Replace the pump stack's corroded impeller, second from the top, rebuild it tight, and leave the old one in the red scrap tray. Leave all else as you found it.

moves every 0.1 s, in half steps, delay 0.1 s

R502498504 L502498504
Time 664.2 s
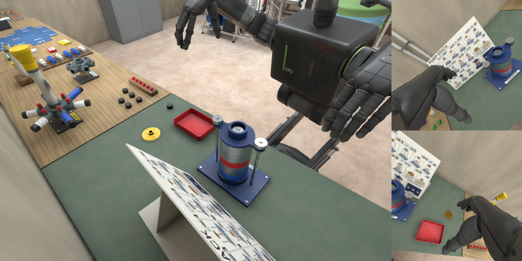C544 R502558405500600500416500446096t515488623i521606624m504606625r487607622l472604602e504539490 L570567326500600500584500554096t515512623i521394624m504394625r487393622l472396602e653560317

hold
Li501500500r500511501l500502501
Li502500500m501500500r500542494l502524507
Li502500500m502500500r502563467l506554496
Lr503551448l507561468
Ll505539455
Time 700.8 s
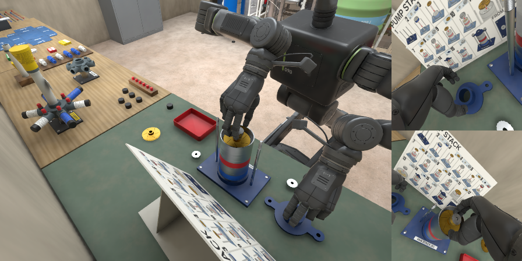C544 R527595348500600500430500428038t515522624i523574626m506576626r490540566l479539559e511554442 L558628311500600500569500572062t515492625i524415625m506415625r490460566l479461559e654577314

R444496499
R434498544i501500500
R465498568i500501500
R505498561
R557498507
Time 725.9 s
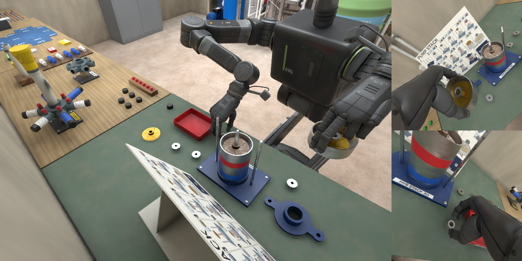C544 R520635390500600500419500441030t515524624i524568625m506569626r490542559l478539554e494573468 L571584330500600500585500552084t515502625i524402627m506404626r490457556l478458550e659569316

R502414478500496500500r500500504
R504408468500492500500r500500502l500500502
R503400460500492500500r500500502
R504396457500492500500l500500502
R505392455500492500500
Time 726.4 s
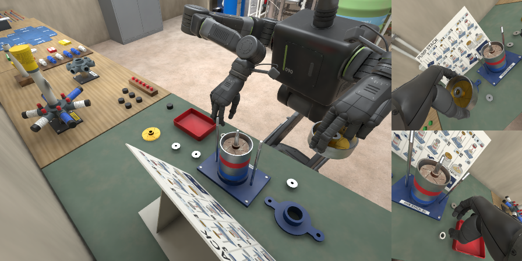C544 R520613382500600500422500438028t515525624i523568625m506569626r490541565l478539558e497562467 L571584330500600500585500552084t515502625i524402627m506404626r490457556l478458550e659569316

R504394453500492500500r500499501
R504398446498492501500
R507410432498490501500
R508426419500490500500
R509452410500492500500
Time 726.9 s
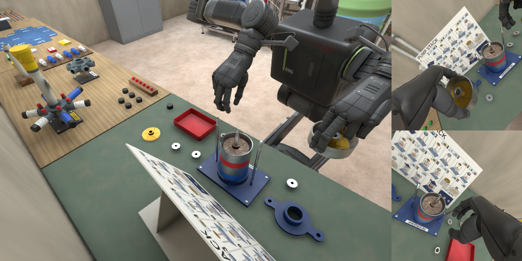C544 R521589368500600500427500432028t515525624i523568625m506569626r490540566l478539559e504551458 L571584330500600500585500552084t515502625i524402627m506404626r490457556l478458550e659569316

R508474408498492501500
R507506426
R503532449498496501500
R501558476
R501576491
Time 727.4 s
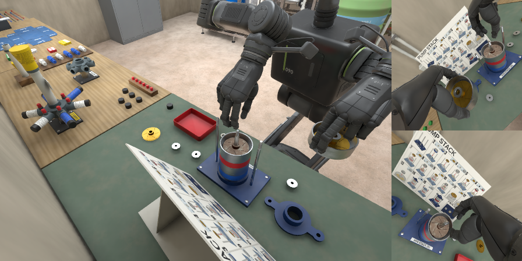C544 R523589349500600500431500428028t515525624i523568625m506569626r490540566l478539559e512551442 L571585330500600500585500552084t515502625i524402627m506404626r490457556l478458550e658569316

R501584502
R502582504
R502562504 Lt500471500i499510502
R502540504
R500516504
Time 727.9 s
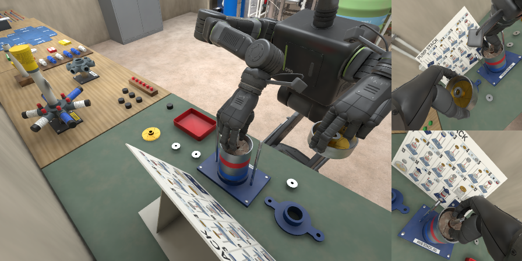C544 R523607349500600500431500428028t515525624i523568625m506569626r490540566l478539559e510560441 L571584330500600500585500552084t515502625i524401626m506404626r490457556l478458550e658569316

hold
Rt500501500
hold
hold
Rt500506500i500496500m500495500
hold
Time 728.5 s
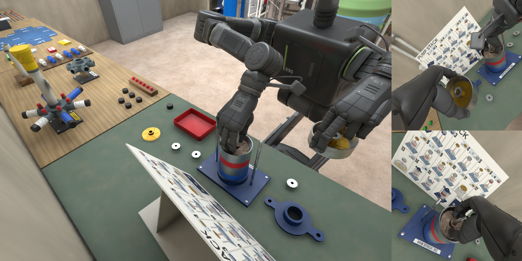C544 R523608349500600500431500428028t515525625i523568625m506568626r490540566l478539559e509561441 L571584330500600500585500552084t515502625i524401626m506404626r490457556l478458550e658569316

Ri500496500m500494500
Rt500506500i500495500m500495500
Rt500506500m500495500
Rt500506500i500495500m500495500
Rt500503499i500499500m500499499
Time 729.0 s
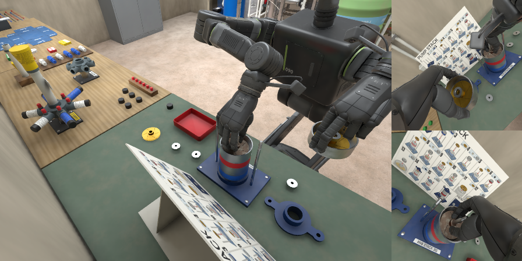C544 R523608349500600500431500428016t515530625i524561626m506561626r490540566l478539559e509561441 L571584330500600500585500552084t515502625i524401626m506404626r490457556l478458550e658569316

Rt501510497i500497499m500496498r500500499
Rt501517494i499494497m499493496r500500497l501501498
Rt502521493i498491497m499491496
Ri498491497r500500497l501501497
Rr500500497
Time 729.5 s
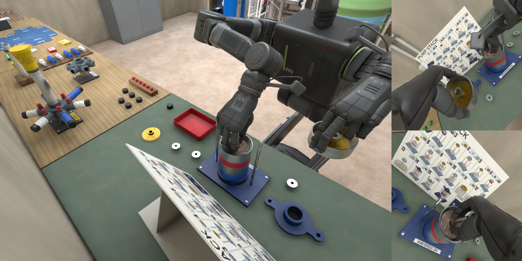C544 R523608349500600500431500428013t515533624i524561625m506560625r490540563l479540557e509561441 L571584330500600500585500552084t515502625i524401626m506404626r490457556l478458550e658569316

Rl500500498
Rr500500497l500500498
hold
R499500503r500501497l500501498
R499486503
R499470503t501518494r500501498l500501498
R499446503
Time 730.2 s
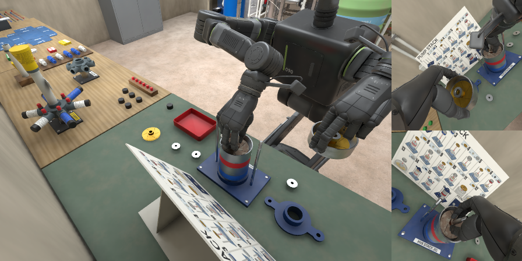C544 R523607349500600500431500428012t515533624i524561625m506560625r490541558l478541553e509561441 L571585330500600500585500552084t515502625i524401626m506404626r490457556l478458550e658569316

R499428503
R499422503r499501499l500501499
R500420504
R496424510
R493428520i498490497r500502499
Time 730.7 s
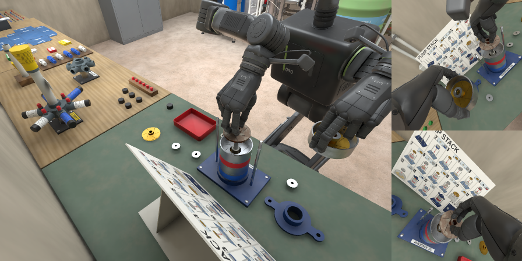C544 R523591349500600500431500428012t515533624i524561625m505560625r490542557l478542551e512554441 L571584330500600500585500552084t515502625i524401626m506404626r490457556l478458550e658569316

R481450544
R471472566
R456492589
R450500600
R450514605
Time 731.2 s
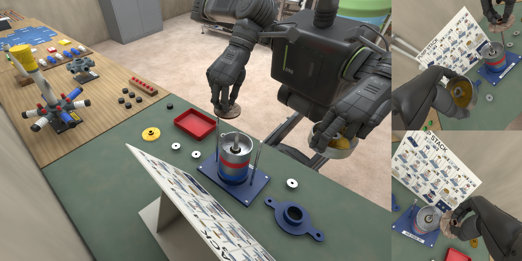C544 R516583362499600500430499428012t515533624i523561625m505560625r490543556l478542551e507549452 L571584330500600500585500552084t515502625i524401626m506404626r490457556l478458550e658569316

R452526604
R455544596
R458558588
R462574580
R464582575
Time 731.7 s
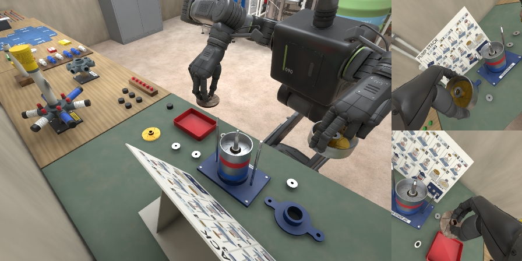C544 R504593386500600499431499428012t515533624i523561625m505560625r490543556l478542551e496556476 L571584330500600500585500552084t515502625i524401626m506404626r490457556l478458550e659569316

R465588573e485552580
R468586569e492546577
R469584567
R473582561
R478582548
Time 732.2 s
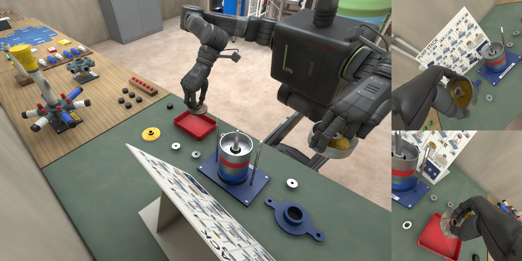C544 R496615402500600500431500428012t515533624i523561625m505560625r490543556l478542551e493568496 L571584330500600500585500552084t515502625i524401626m506404626r490457556l478458550e659569316

R484578535
R490562519
R497542510
R502520504
hold
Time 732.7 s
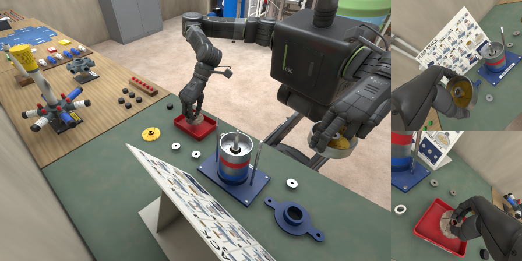C544 R493631408500600500431500428012t515533624i523561625m505560625r490543556l478542551e493578504 L571584330500600500585500552084t515502625i524401626m506404626r490457556l478458550e659569316

hold
R501504502
R501514502
R501530502
R501536502
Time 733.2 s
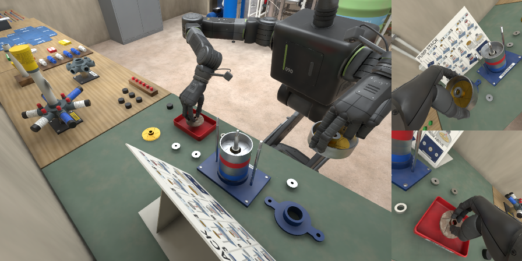C544 R493633408500600500431500428012t515533624i523561625m505560625r490543556l478542551e493579504 L571584330500600500585500552084t515502625i524401626m506404626r490457556l478458550e659569316

R501532502
R501520502
R501508502t500518494i498489496
hold
hold
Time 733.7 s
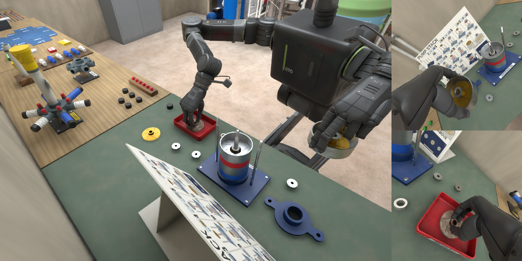C544 R493639408500600500431500428012t514533624i523560625m505560625r490543556l478542551e493583504 L571584330500600500585500552084t515502625i524401626m506404626r490457556l478458550e659569316

hold
Rt501509497i499495498m500496498
R501496502t501500500i500501500m500499500
Rt500499500m500501500
Rt500499500i500502500m500502500
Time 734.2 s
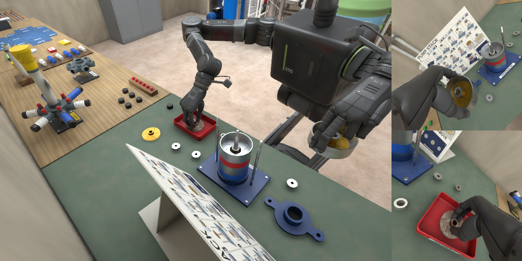C544 R493639408500600500431500428015t514531625i523561625m505560625r490543556l478542551e493583504 L571584330500600500585500552084t515502625i524401626m506404626r490457556l478458550e659569316

R501496502t500499500i500502500m500502500
R501494502t500498500i500503500m500503500
R501484502t500492500i500508500m500508500r500498504l501498502
R499468503t501492500m500509500r500499503l500499503
R492444501m501506500r500498507l501498505
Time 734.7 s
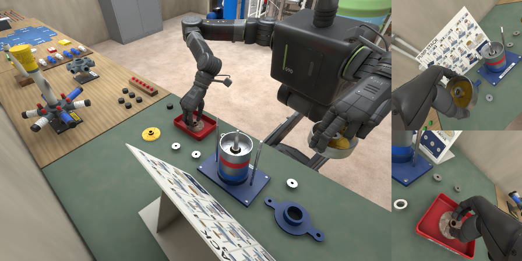C544 R493637408500600500431500428027t514526625i523568625m505567625r490542558l478541552e493582504 L571584330500600500585500552084t515502625i524401626m506404626r490457556l478458550e659569316

R478432498t501498500i500502500m501503500r500500504l500499503e502464499
R451446490r500500504e500470496
R422470482r500500502l500500502
R396492478r500500502
R385498478r500500502
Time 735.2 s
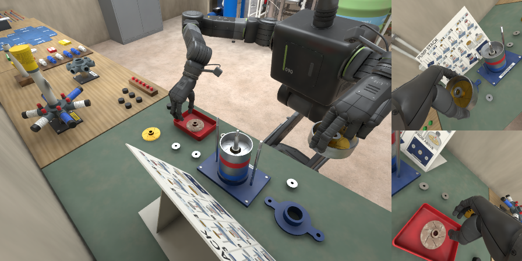C544 R481626405500600500431500428034t515522625i524571625m506571625r490541564l478540557e493576503 L571584330500600500585500552084t515502625i524401626m506404626r490457556l478458550e659569316

R381502477l500500502
R387504477r500499501
R401516480r500499501
R420528483l501499501
R449538491
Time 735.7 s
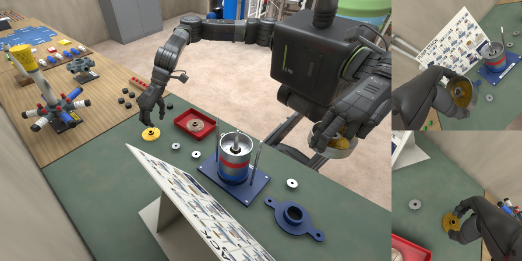C544 R454629399500600500431500428034t515522625i524571625m506572625r490540566l478540559e492579495 L571584330500600500585500552084t515502625i524401626m506404626r490457556l478458550e659569316

R477536496 Lt501472500i497510502m501519499
R494524502
hold
hold
hold
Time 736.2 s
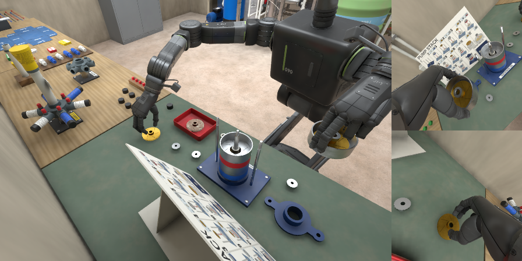C544 R449635398500600500431500428034t515522625i524571625m506572625r490540566l479539560e491582491 L571584330500600500585500552084t515502625i523401626m506404626r490457556l478458550e659569316

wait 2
R500508504
R497520508
R497530508
R500528504
R501516502
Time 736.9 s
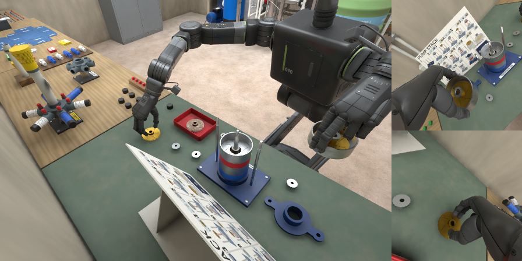C544 R449638399500600500431500428034t515522625i524571625m506572625r490540566l479539560e491584491 L571584330500600500585500552084t515502625i523401626m506404626r490457556l478458550e659569316

R503506501
hold
hold
hold
Lt499472500i499510502
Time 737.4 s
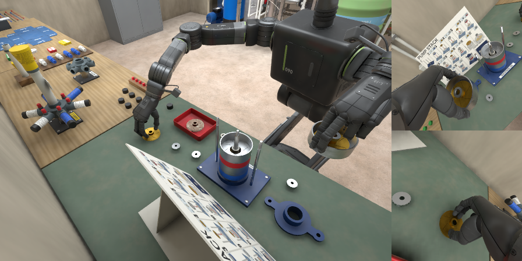C544 R449640399500600500431500428034t515522624i524571625m506572625r490540566l479539560e491585491 L571584330500600500585500552084t515502625i523401626m506404626r490457556l478458550e659569316

hold
Rt500505500i500495500m500495500
hold
Rt500505500i500495500m500495500
Rt500506500i500495500m500495500
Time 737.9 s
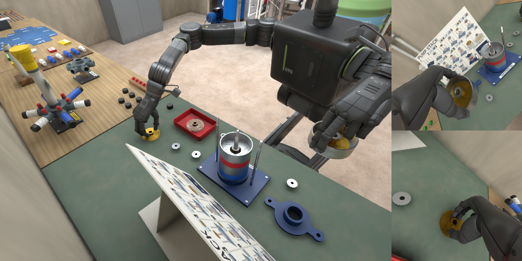C544 R449640399500600500431500428028t515524625i524567625m506567625r490540566l479539560e491585491 L571584330500600500585500552084t515502625i524401626m506404626r490457556l478458550e659569316

Rt500506500i500495500m500495500
Rt500506500i500495500m500495500
Rt500507500i500500499m500495500
Rt500508499m500500499
Rt500508499i500501500m500501499
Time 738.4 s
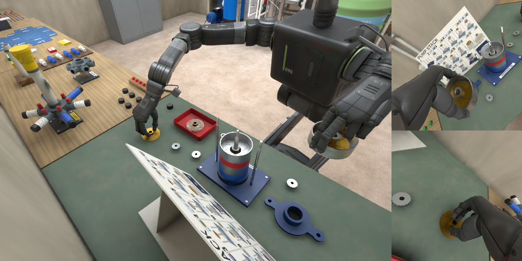C544 R449640399500600500431500428018t515530625i524563625m506562626r490540566l479539560e491585491 L571584330500600500585500552084t514502625i524401626m506404626r490457556l478458550e659569316

Rt500508499i500501500
Rt501507498i500498500m500495499l500500499
Rt501513496i499494498m499491497r500500497l500500498 Lt501472500m500519499
Rt502519493i498491497m499488496l501500497
Rr500500497
Rr500500497l501501497
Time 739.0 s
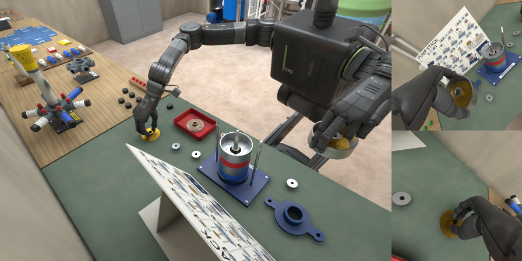C544 R449640399500600500431500428013t515534624i523563625m506561625r490540564l479539557e491585491 L571584330500600500585500552084t515502625i524401626m506404626r490457556l478458550e659569316

Ri499492498r500500497
Rr500500497l500500498
Rr500500497l500500498
hold
R501500502r500501497l500501498
R501490502
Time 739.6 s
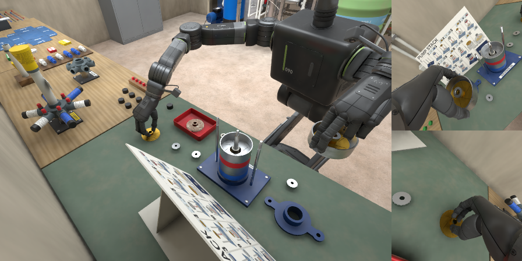C544 R449640399500600500431500428012t515535624i524563625m506561625r490540559l479540553e491585491 L571584330500600500585500552084t515502625i523401626m506404626r490457556l478458550e659569316

R501476502
R506446498r499501499l500501499e501470502
R513422495 Le503492503
R526410485
R541414474t501518494r500502499l500501499
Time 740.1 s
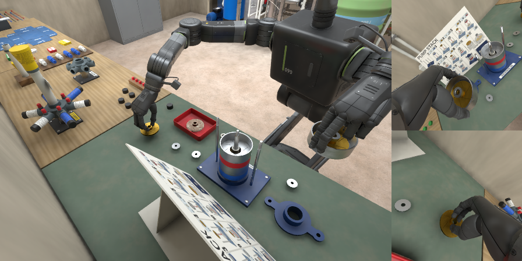C544 R450630398500600500430500428012t515535624i524563625m506561625r490542557l478541552e491580491 L571584330500600500585500552084t515502625i523401626m506404626r490457556l478458550e659569316

R555416465
R561416460
R569412457
R569412457
R569412457
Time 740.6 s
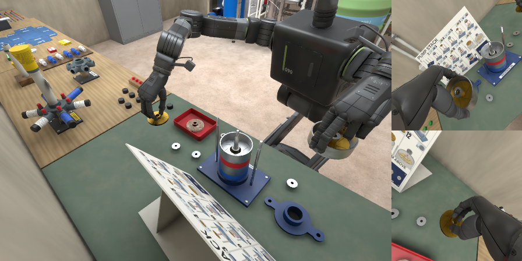C544 R464610388500600500431500428012t515535624i524563625m506561625r490543556l478542551e492571486 L571584330500600500585500552084t515502625i523401626m506404626r490457556l478458550e659568316

R569414457
R570416454
R570422454
R577432451t500517494
R584442446
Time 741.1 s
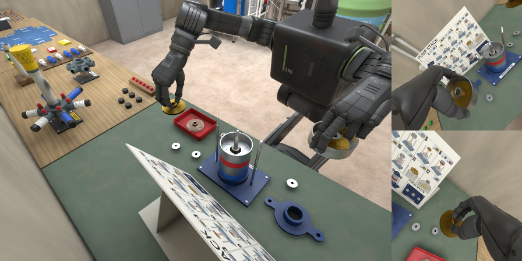C544 R481590377500600500431500428012t515535624i524563625m506561625r490543556l478542551e496559474 L571584330500600500585500552084t515502625i523401626m506404626r490457556l478458550e659568316

R591458441
R594472440
R594486440
R594492440
R594496440
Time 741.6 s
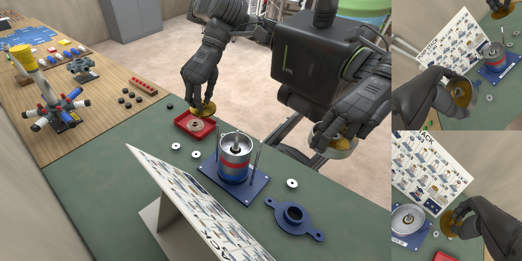C544 R503583362500600500430500428012t515535624i524563625m506561625r490543556l478542551e504551458 L571584330500600500585500552084t515502625i523401626m506404626r490457556l478458550e659568316

R591498441
R575510452
R558524463
R534534482
R513532495e504508488
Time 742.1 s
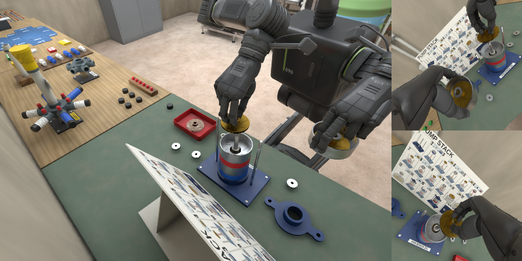C544 R522586349500600500431500428012t515535624i524563625m506561625r490543556l478542551e513549443 L571584330500600500585500552084t515502625i523401626m506404626r490457556l478458550e659568316

R503520503
hold
hold
hold
hold
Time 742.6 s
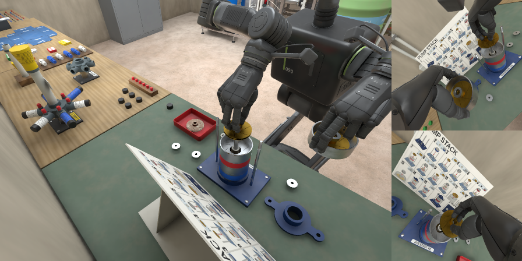C544 R523590349500600500431500428012t515535624i524563625m506561625r490543556l478542551e513550442 L571584330500600500585500552084t515502625i523401626m506404626r490457556l478458550e659568317

R500496504498500501500
R501498508496500502500
R501506508
R502520506
R501538502
R501552502
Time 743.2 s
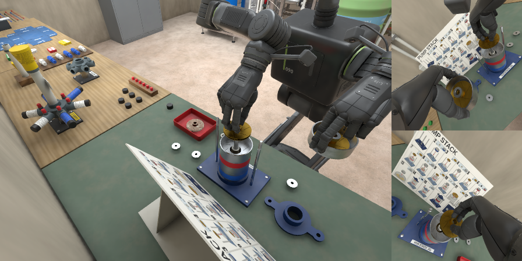C544 R523592349499600498431498428012t515535624i524563625m506561625r490543556l478542551e512551443 L571584330500600500585500552084t515502625i523401626m506404626r490457556l478458550e659568317

R499560503
R498564505
R499552503
R499534503
R499514503
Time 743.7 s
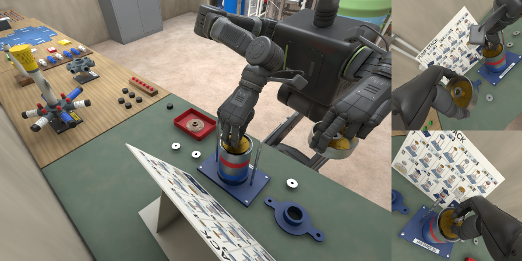C544 R523606349499600499431498428012t514534625i524563625m506561625r490543556l478542551e510557442 L571584330500600500585500552084t515502625i523401626m506404626r490457556l478458550e659568317

R499504503
hold
hold
R499500503t500509497i499496498m500495498
R499498503t500501500i500500501m500499500
Rt500499500i500501500m500501500
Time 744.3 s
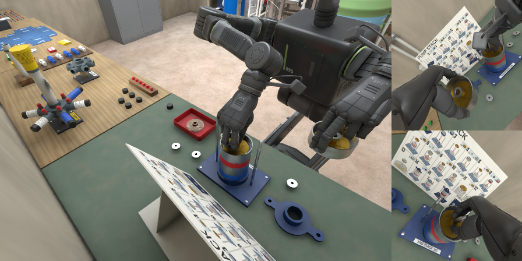C544 R523608349499600498431498428013t514534625i524563625m506561625r490543556l478542551e509558442 L571584330500600500585500552084t515502625i523401626m506404626r490457556l478458550e659568317

Rt500499500i500502500m500502500
Rt500499500i500502500m500503500
R502498504t500498500i500503500m500503500
R502488504t500492500i500506500m500505500r500498503l500498503
R502472504t500491499i500504500r500497504l500499503
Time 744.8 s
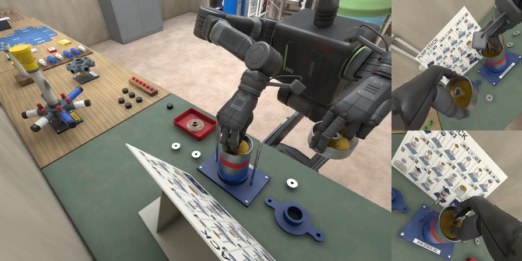C544 R523608349499600498430498428018t515532625i524566625m506564625r490543556l478542551e509558442 L571584330500600500585500552084t515502625i523401626m506404626r490457556l478458550e659568316

R501440502t500494499i500501500m501503500r500498507l500499503
R502414504t500499500l501498504
R502402506r500499503
R502410510r500500502l501499503
R499434529500502500500r500500502
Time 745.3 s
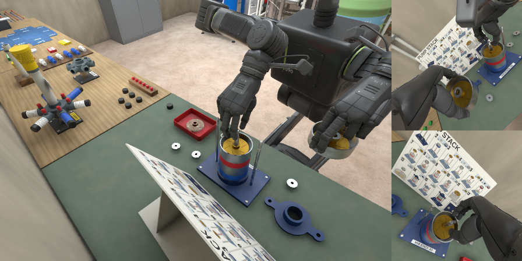C544 R523593349499600498431498428029t515524624i524568625m506568625r490540563l478539556e512552443 L571584330500600500585500552084t515502625i523401626m506404626r490457556l478458550e659568317

R496460554500504500500r500500502l500500502
R492492581500506500500r500500502
R491516599500508500500l500500502
R491544601500510500500
R493566589501510497500
